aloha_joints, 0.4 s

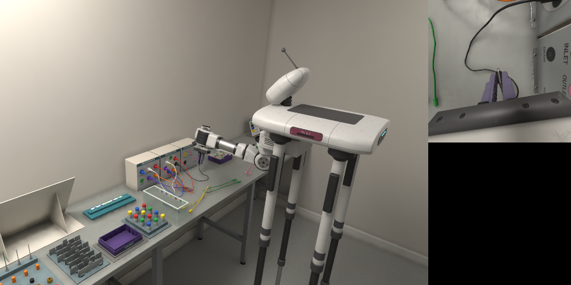R joints -17 98 105 78 84 89 26, 801 -161 89, -2 23 -97, 100 7 0, 12. Torso joints 678. Base. Camera -394 1360 966, 54 -76 -35, -80 -60 6
[-0.292, 1.718, 1.841, 1.361, 1.471, 1.549, 0.462, 0.11, 0.678, 0.000, 0.000, 0.000]

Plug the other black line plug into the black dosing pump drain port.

[-0.325, 1.782, 1.914, 1.532, 1.697, 1.434, 1.038, 0.00, 0.678, 0.000, 0.000, 0.000]
